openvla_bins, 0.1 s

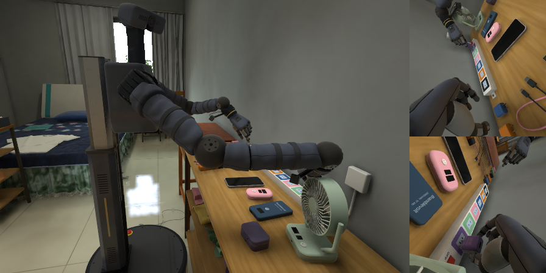R 386 183 713, 49 79 36, -23 -28 93, 13, tips 15 31 123, 14 73 124, 7 45 62, -10 43 56, -22 42 51. L 213 11 1082, 43 79 44, -41 -26 87, 27, tips 15 -17 125, 15 -76 125, 7 -43 74, -10 -40 66, -22 -39 59. Base. Camera 442, 3 -96 -28

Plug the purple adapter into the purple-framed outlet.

128 128 128 128 128 128 1 128 128 128 128 128 128 128 128 128 128 128 128 128 128 128 128 128 128 128 128 128 73 128 128 128 128 128 128 128 128 128 128 128 128 128 128 128 128 128 128
